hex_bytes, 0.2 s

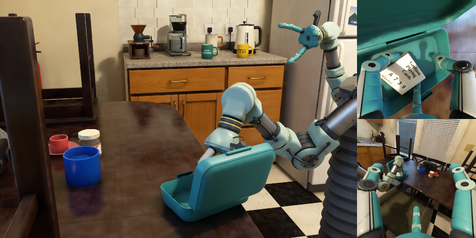R 436 105 1286, -77 7 -64, -58 34 74, 142, tips 0 -82 147, 71 41 147, -71 41 147. L 76 421 759, -34 86 -38, -59 -51 -62, 77, tips 0 44 147, 41 -23 147, -42 -22 147. Camera 464, 0 30 95, 100 0 0

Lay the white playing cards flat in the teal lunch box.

8008008008008008000008008008008008008008008008008017FA85280080080090C8008008007F980F80080D800800
